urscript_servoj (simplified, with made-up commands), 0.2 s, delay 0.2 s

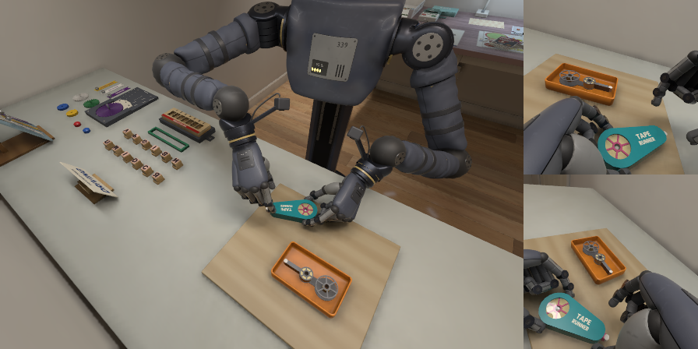R joints 78 34 -78 105 67 -59 53, 538 1 75, -15 31 -94, 90 43 0, 34, tips 15 13 124, 15 80 125, 6 43 74, -10 40 66, -22 39 60. L joints 16 34 -27 127 28 -63 79, 507 84 29, 19 -73 -66, -97 -26 0, 33, tips 16 -14 125, 15 -79 126, 6 -45 63, -10 -43 55, -22 -42 50. Torso joints 590. Base. Camera 859 141 535, -60 -31 -74, -43 90 -3
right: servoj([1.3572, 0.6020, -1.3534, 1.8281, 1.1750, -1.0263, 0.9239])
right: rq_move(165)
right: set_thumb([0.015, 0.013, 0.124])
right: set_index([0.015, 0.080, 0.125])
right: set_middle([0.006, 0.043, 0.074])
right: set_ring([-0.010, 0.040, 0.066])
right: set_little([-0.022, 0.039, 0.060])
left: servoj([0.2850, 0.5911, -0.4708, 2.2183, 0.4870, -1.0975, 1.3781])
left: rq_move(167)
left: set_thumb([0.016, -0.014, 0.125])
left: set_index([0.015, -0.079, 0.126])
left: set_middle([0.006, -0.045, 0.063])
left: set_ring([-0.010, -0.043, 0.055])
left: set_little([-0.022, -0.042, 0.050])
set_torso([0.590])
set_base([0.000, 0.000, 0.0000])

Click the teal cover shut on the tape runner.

right: rq_move(146)
right: set_thumb([0.015, 0.008, 0.124])
right: set_index([0.015, 0.085, 0.125])
right: set_little([-0.021, 0.039, 0.059])
left: rq_move(159)
left: set_thumb([0.016, -0.011, 0.125])
left: set_index([0.015, -0.082, 0.126])
left: set_little([-0.022, -0.042, 0.051])
set_base([0.000, 0.000, 0.0003])
